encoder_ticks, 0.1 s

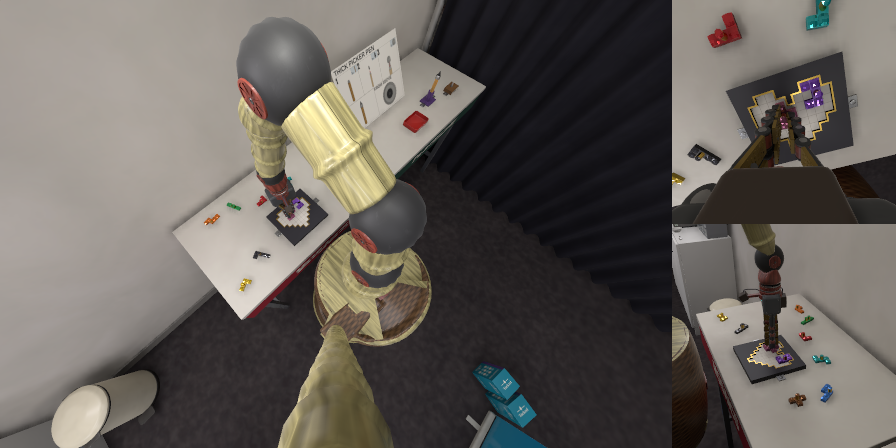R joints -3 7 39 114 0 20 17, 431 24 53, -1 0 -100, -23 -97 0, 9. Torso joints 246. Camera 17 153 892, 27 -25 -93, -69 -73 0
2009,2129,2489,3343,2044,2280,2240,9,246

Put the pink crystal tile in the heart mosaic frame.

2011,2132,2491,3341,2054,2274,2234,0,246
